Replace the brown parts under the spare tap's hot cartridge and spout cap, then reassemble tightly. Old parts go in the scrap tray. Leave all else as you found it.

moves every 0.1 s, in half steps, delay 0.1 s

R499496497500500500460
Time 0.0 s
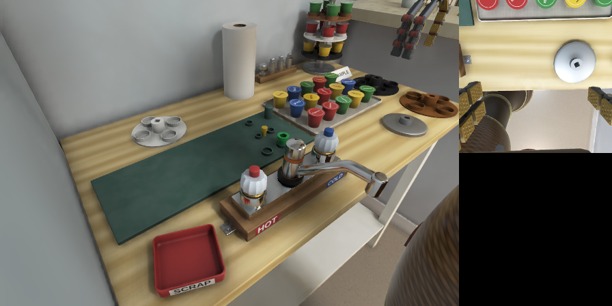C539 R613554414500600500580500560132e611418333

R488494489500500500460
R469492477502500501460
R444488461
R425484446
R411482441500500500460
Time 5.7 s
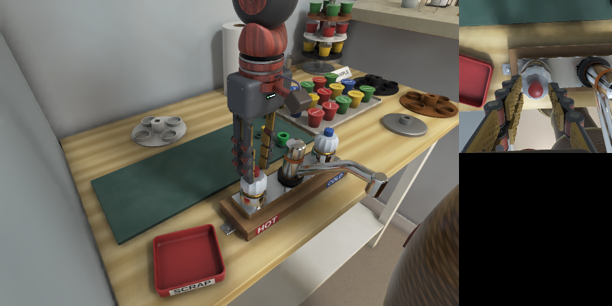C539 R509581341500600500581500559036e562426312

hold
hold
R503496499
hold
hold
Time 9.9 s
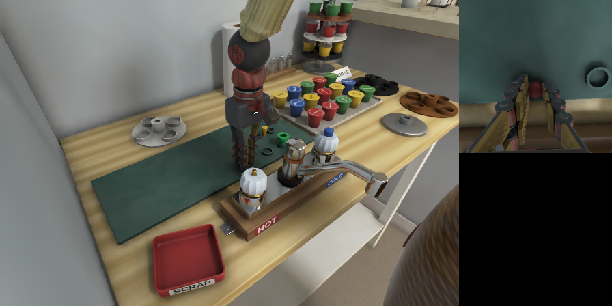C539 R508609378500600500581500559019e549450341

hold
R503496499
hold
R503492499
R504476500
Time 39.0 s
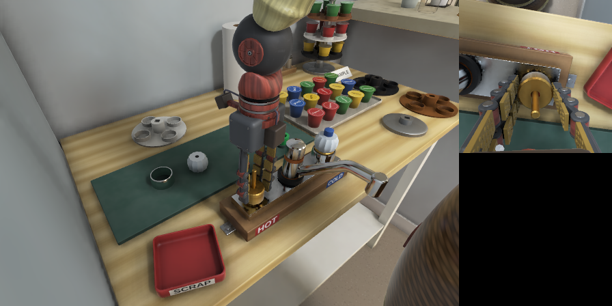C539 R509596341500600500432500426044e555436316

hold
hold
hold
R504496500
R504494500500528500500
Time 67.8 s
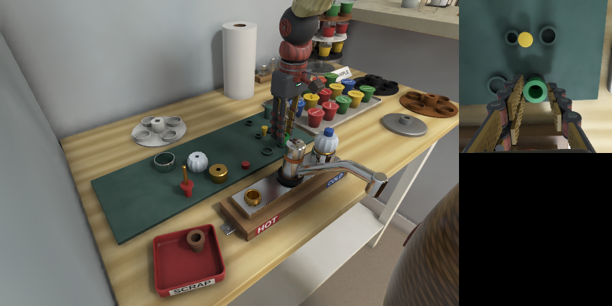C539 R535604402500600500581500559032e568448352

hold
hold
hold
hold
hold
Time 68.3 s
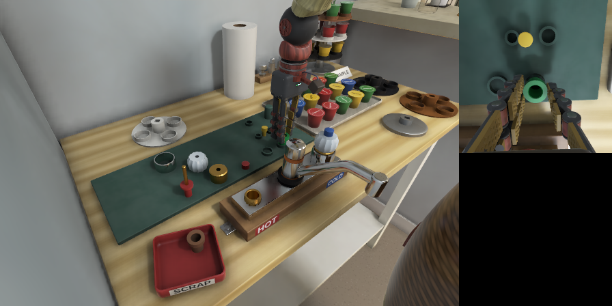C539 R535604402500600500581500559031e568448352

hold
hold
R502496496
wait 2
R503496499
hold
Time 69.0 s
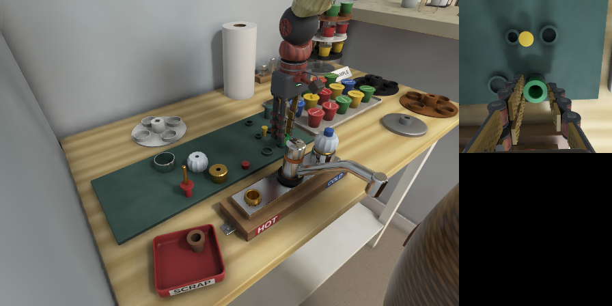C539 R535604402500600500581500559031e568448351

R503492499
R503478499
R499462493
R489456469
R479460441
R467468417
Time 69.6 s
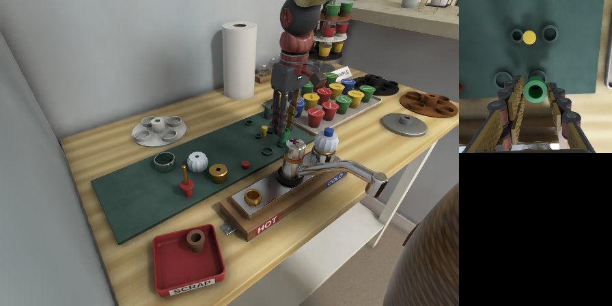C539 R534598399500600500581500559031e569443347

R461472404
R458478400
R460478401
R460480401
R461480400
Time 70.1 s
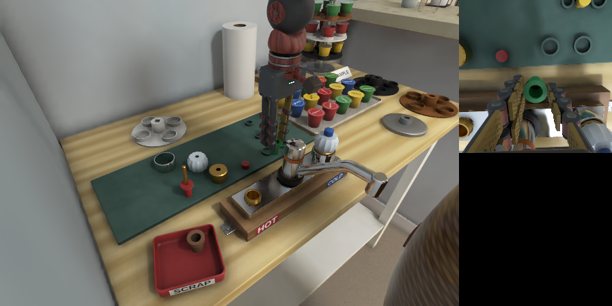C539 R524591375500600501581499559031e566436332

R461480400
R461480400
R463486408
R469494418
R477506442
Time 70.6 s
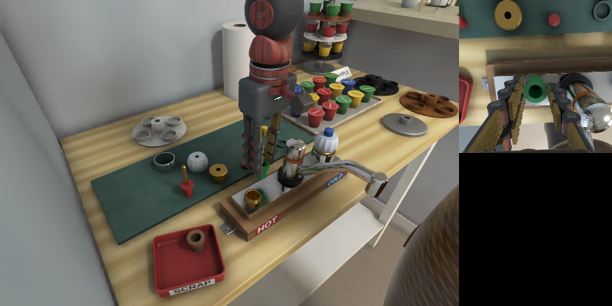C539 R513587350500600501581499559031e562431317

R487512466
R496510486
hold
hold
hold
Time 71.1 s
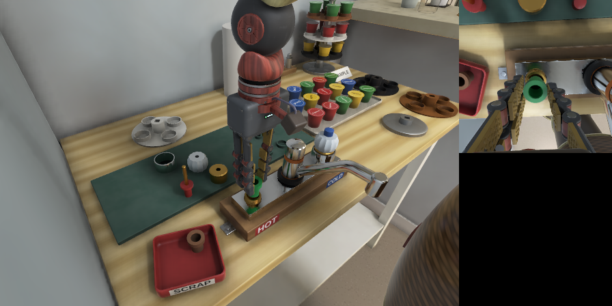C539 R509590341500600500581500559031e559432314

hold
R501502498
R502506501
R502508501
R502508501
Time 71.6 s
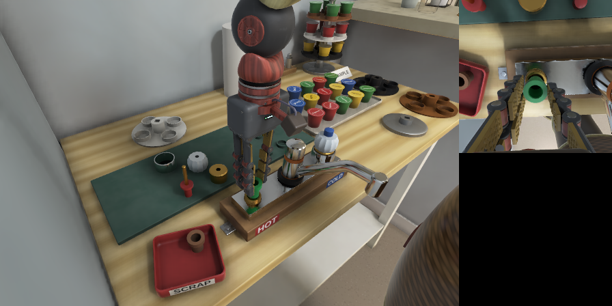C539 R509590341500600500581500559031e559432314

R503510499
R503514499
R503518499
R503524499
R504518497
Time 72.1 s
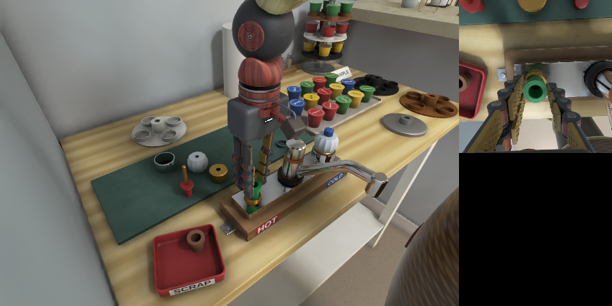C539 R509592341500600500581500559031e557434315

R504514497
R504512497
R504514497
R503516499
R503516499
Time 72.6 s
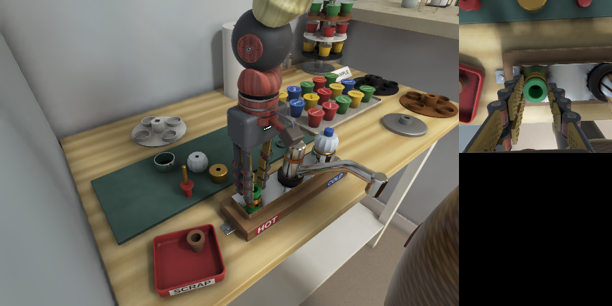C539 R509596341500600500581500559031e555436316

R504516497
R504514497
R504516497
R504522497
R504526497
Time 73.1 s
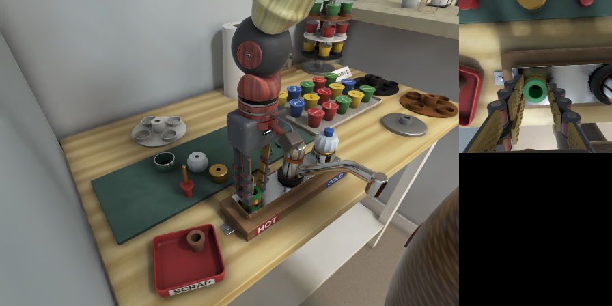C539 R509597341500600500581500559031e554437317

R500498500
R503498499
hold
hold
hold
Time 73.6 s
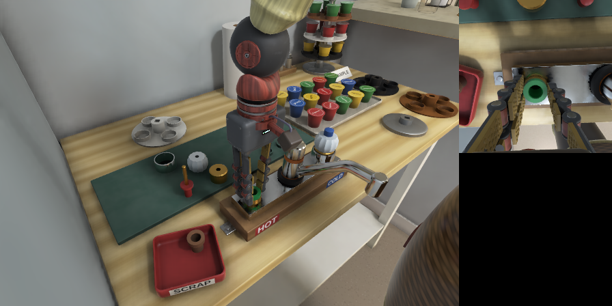C539 R509597341501600500581500559031e555437317

hold
R503498499500500500515
hold
R504498497
hold
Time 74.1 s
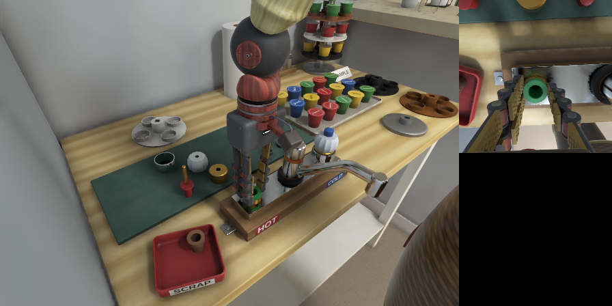C539 R509597341501600500581500559033e555437317

hold
hold
hold
R504482500499512502500
R504462500499530502510
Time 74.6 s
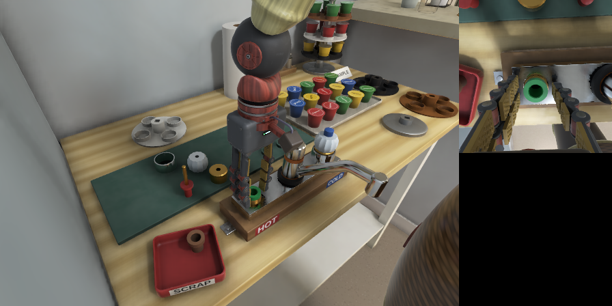C539 R509597341500600500581500558046e555437316

R504446502502556501500
R508440502500580500500
R512438504500594500500
R515438510500600500500
R522444514498600499500
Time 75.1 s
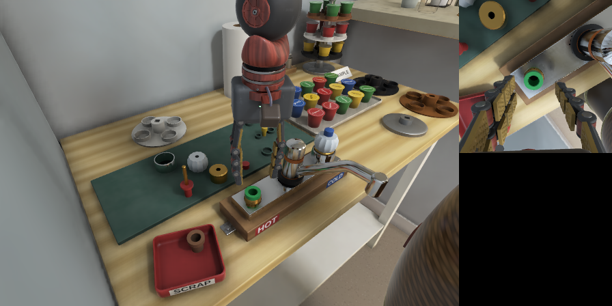C539 R510583342499600501600501498056e563429313

R528446520498600499500
R537454524500600500500
R544464528500600500500
R547474530500600500500
R548480533500600500500
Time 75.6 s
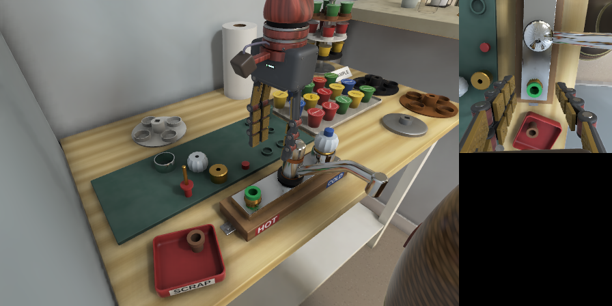C539 R519572348499600500560500420056e574422311

R549486535500600500500
R551490536500600500500
R545500531500600500500
R535510523501598498500
R521510511501570498500
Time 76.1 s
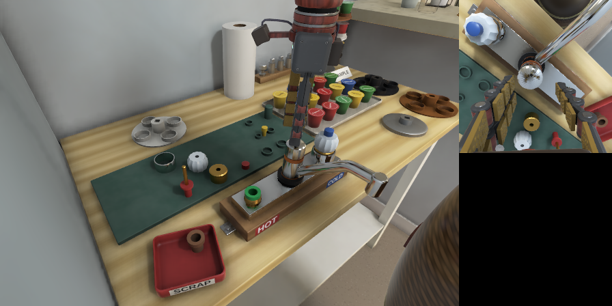C539 R531571357499600500465500406056e581420313

R509504505500532500500
R503498499500506500500
hold
hold
R504506500
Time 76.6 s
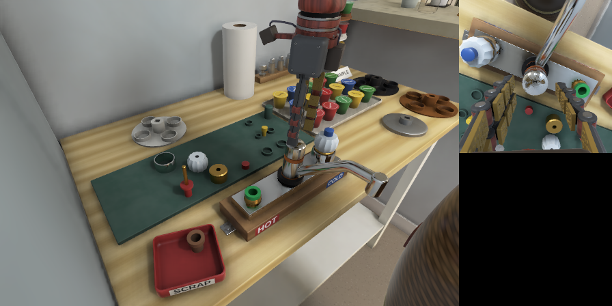C539 R532572358500600500452500412056e581421314

R505520498500498500500
R505532498
R503536499
R503530499
R503520499
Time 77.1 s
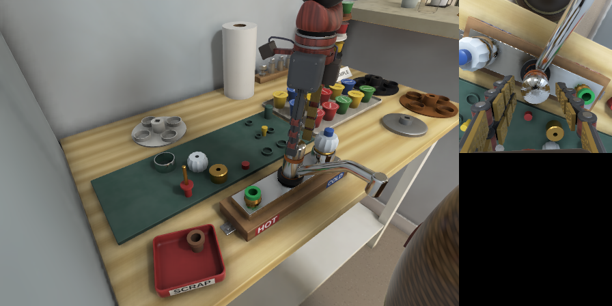C539 R532579358500600500453500412056e577423317

R505508498
hold
R503498499
R503498499500500500474
hold
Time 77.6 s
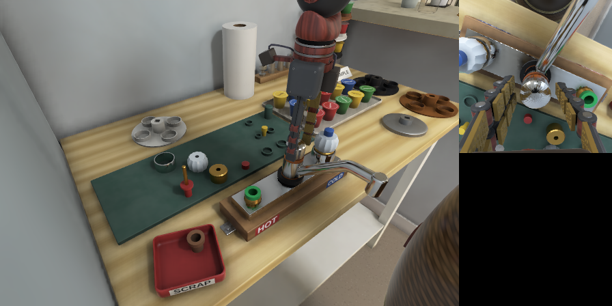C539 R532581357500600500453500412056e576425318

hold
hold
hold
hold
hold
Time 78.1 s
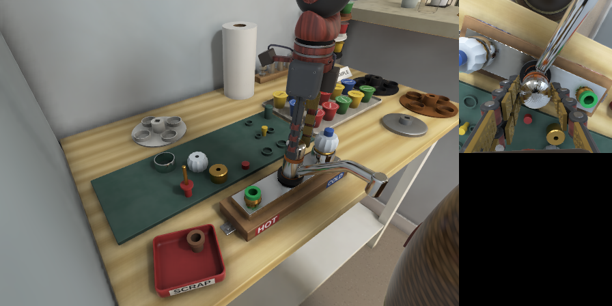C539 R532581357500600500453500412040e576425318

hold
hold
hold
hold
hold
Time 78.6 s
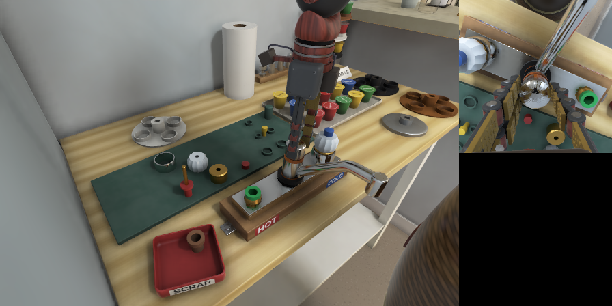C539 R532581357500600500453500412039e576425318

R503496499502454501500
R502496501502408501500
R503496499500386500500
R503496499500384500500
R503496499500384500500
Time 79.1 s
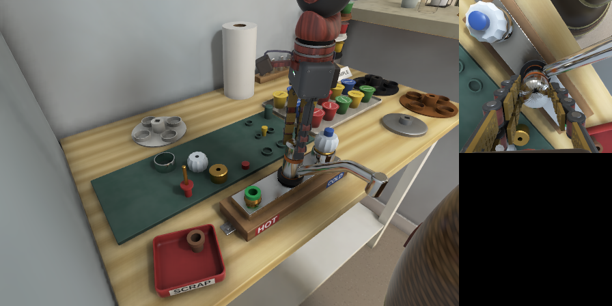C539 R532581358500600500513500401038e576425318

R503496499500386500500
R503496499500386500500
R501496498500386500500
R501496498500386500500
R501496498500386500500
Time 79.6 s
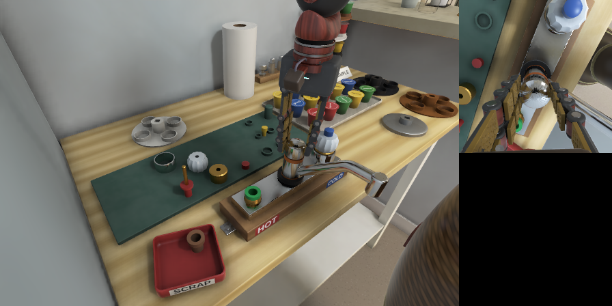C539 R532581358500600500592500461038e576425318

R502496496500386500500
R504496497500386500500
R504496497500386500500
R504496497501386498500
R504496497501384498500
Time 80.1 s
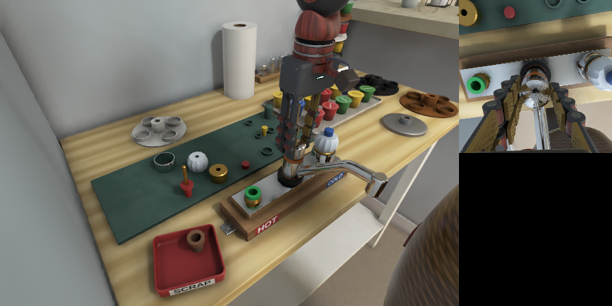C539 R532581358500600500581500559038e576425318

R504496497500384500500
R504496497501386498500
R504496497501386498500
R504496497500386500500
R505496498500386500500
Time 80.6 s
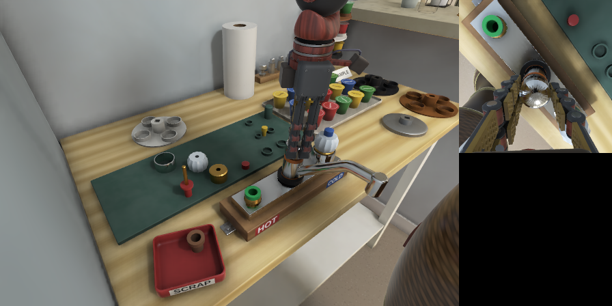C539 R532581358500600500490500600038e576425318

R505496498502386501500
R505496498502386501500
R505496498503386499500
R505496498503386499500
R504496500500386500500
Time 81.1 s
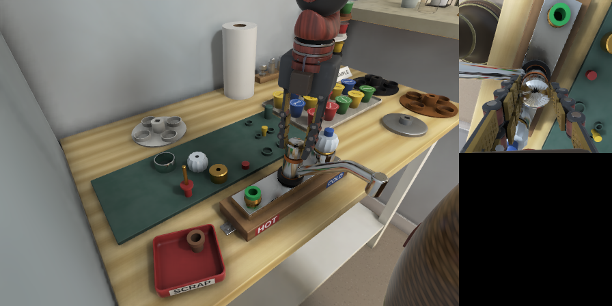C539 R532581358500600500410500543038e576425318

R504496500500386500500
R504496500500386500500
R504496500500392500500
R504496500500430500500
hold
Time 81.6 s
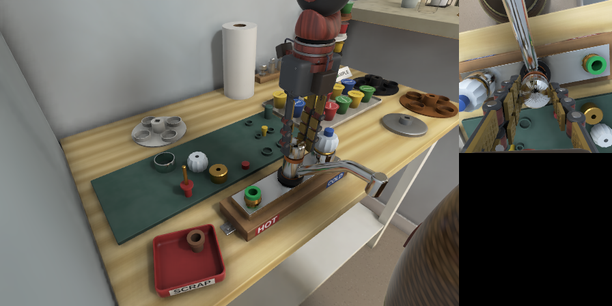C539 R532581357500600500414500448038e576425318

hold
hold
R503496499500500500511
hold
hold
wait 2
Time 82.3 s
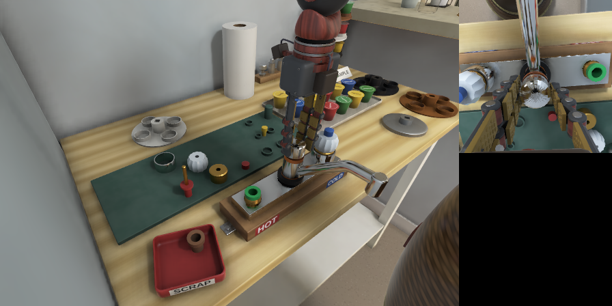C539 R532581357500600500417500444046e576425318

hold
R504498500502524501500
R504498500502568501500
R503498499500602500500
R503496499500614500500
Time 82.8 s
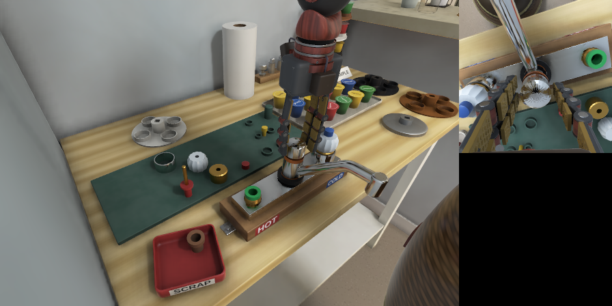C539 R532581358500600501404500473049e576424318

R502496501500614500500
R503498499499614502500
R504498500499614502500
R504498500500614500500
R503496499500614500500
